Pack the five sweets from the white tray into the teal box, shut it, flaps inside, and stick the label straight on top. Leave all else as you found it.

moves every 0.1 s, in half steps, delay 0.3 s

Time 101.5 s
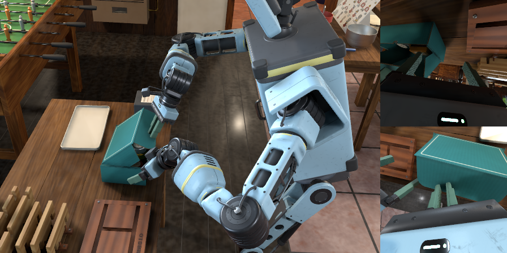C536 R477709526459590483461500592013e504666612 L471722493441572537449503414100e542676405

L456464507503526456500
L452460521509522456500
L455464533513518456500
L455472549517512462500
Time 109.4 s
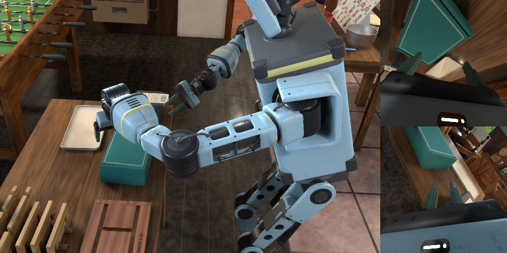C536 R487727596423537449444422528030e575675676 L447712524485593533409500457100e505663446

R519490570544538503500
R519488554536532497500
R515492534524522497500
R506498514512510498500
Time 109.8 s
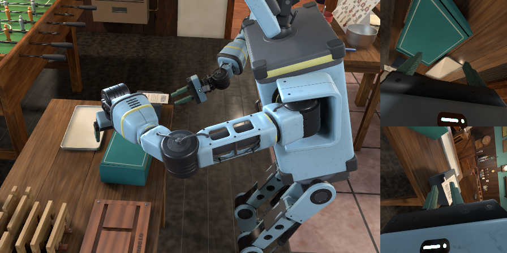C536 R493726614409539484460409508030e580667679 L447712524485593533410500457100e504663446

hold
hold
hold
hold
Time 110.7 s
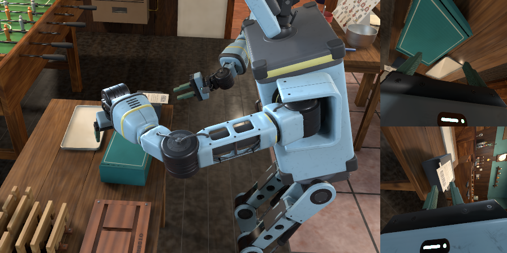C536 R493725620407537501463407501030e580670678 L447712524485593533409500457096e504663446

R466504501500500508500 L500500500500500500460
R480502500500500504500 L500500500500500500461
hold
hold
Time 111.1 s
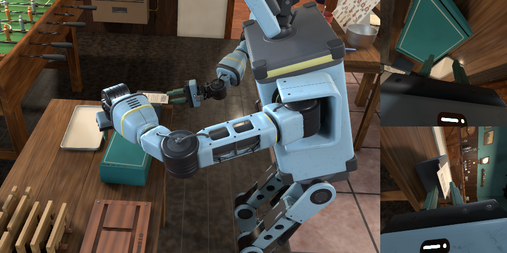C536 R485730620403522500478403500030e580680674 L447712524485593533409500457039e504663446

hold
hold
hold
R500500500500500500470
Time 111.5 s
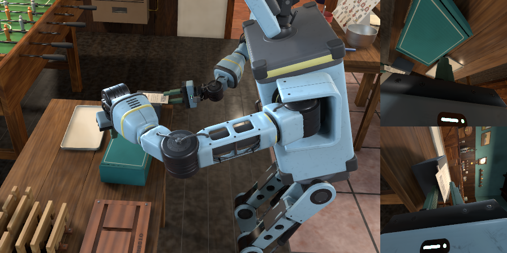C536 R483730620402521500479402500030e579682673 L447712524485593533409500457000e504663446

hold
hold
hold
hold
hold
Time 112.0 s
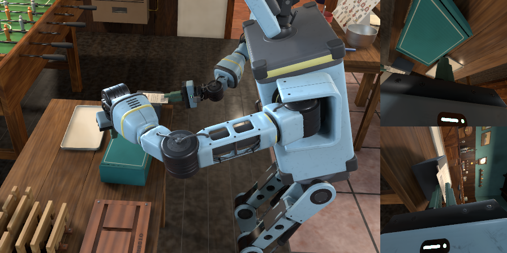C536 R483730620402521500479402500003e579682673 L447712524485593533409500457000e504663446

hold
hold
R504482500500500506500
R510458500500500512500
R516440498500500514500
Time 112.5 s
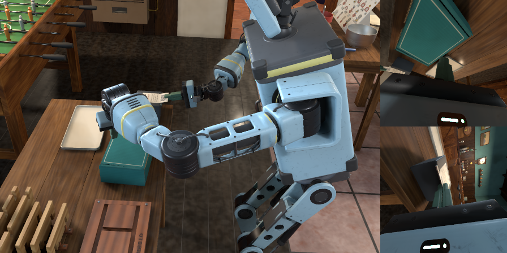C536 R483729620402520500480402500000e579682673 L447712524485593533410500457000e504663446

R514436490500500514500
R501450460500500510500
R489470430500502506500e483560470
R480486410e473588451
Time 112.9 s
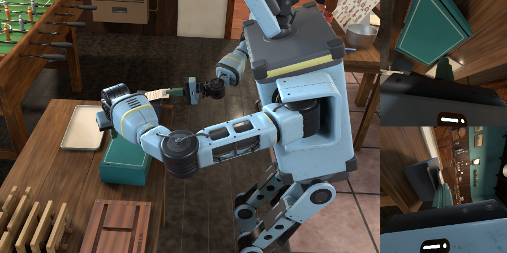C536 R484722620401513500487401500000e580679675 L447712524485593533409500457000e504663446

R478496402500502500500e469598435
R478502398e464598423
R476502398500502500500e460590415
R476502400500504500500e458580409
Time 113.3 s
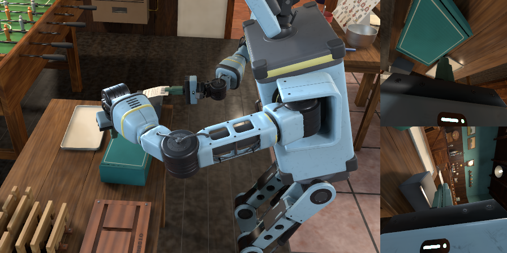C536 R482714604400508501492400500000e576695665 L447712524485593533410500457000e504663446

R476500400e458568405
R476502400500502500500e460558403
R478502398e460550401
R478502400500502498500e462540401
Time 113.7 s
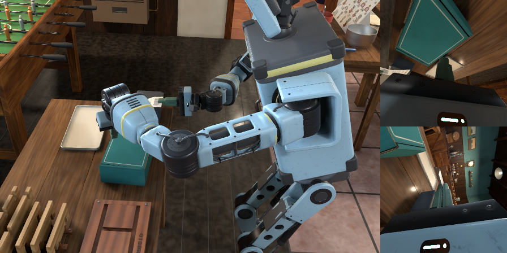C536 R477714582400508504492400500000e567712646 L447712524485593533409500457000e505663446

R476502400e462530399
R476502400500502500500e464520399
R478502402e468514401
R480500406500502500500e470506407
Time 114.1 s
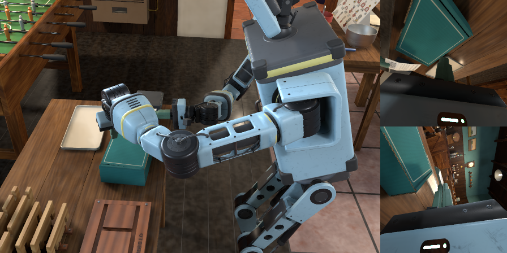C536 R472715563401508506492400500000e560720629 L447712524485593533410500457000e504663446

R482502420
R487500444
R491502466
R496500484500500500500
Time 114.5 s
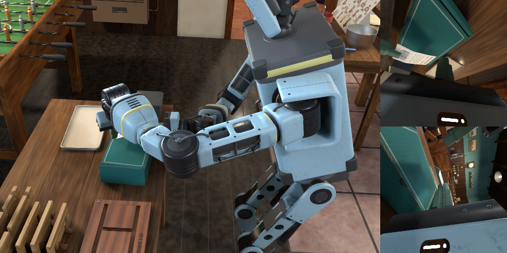C536 R467715542401508508492400500000e553723608 L447712524485593533410500457000e504663446

R500500496
hold
hold
R502512502500500496500 L498514520
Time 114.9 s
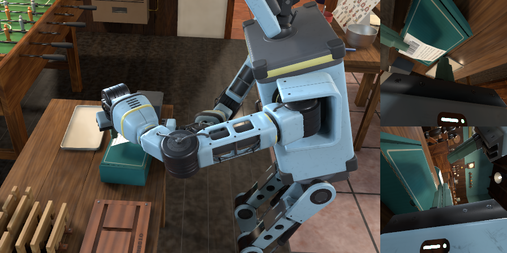C536 R465715533401508508492400500000e550723599 L447712524485593533410500457000e505663446

R502522504498500492500 L497530542
R502528506498500490500 L495540556
R502528506500498490500 L495540558
R504530504500498490500 L497542544e495512544
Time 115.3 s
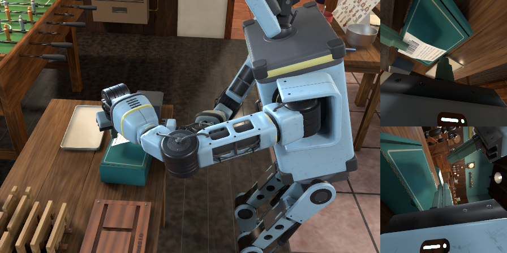C536 R465716533401509508491400500000e551723599 L446713525485593533409500457000e504664448

R504530502500500490500 L499542528e499512530
R504524500500500492500 L498538512e500516516
R502518500500500494500 L500538504
L498530500
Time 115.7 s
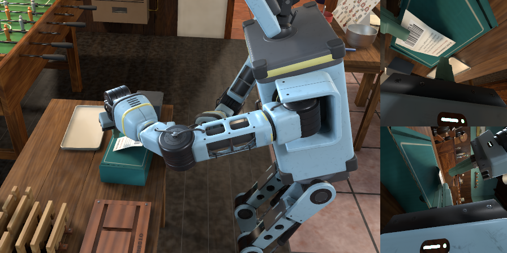C536 R466722534402517507483401501000e552724600 L446722537485593533409500458000e503667458

R500500500 L500522500
L500516500
hold
L500506498
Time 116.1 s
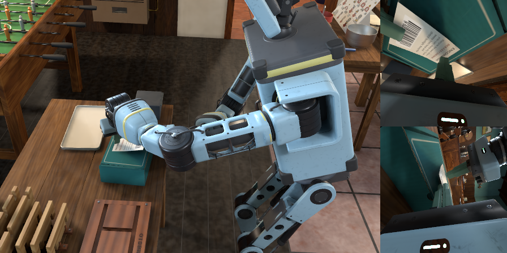C536 R466726534402521507479402501000e553724600 L446729538485593533409500458000e503671461

hold
hold
R502500500500500500510
R502500500498500500509
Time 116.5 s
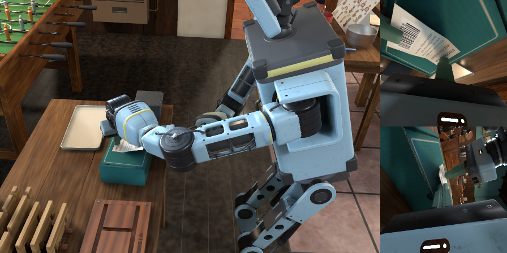C536 R466726535402521507479402501000e553724600 L446730539485593533409500458000e503671461

hold
hold
hold
hold
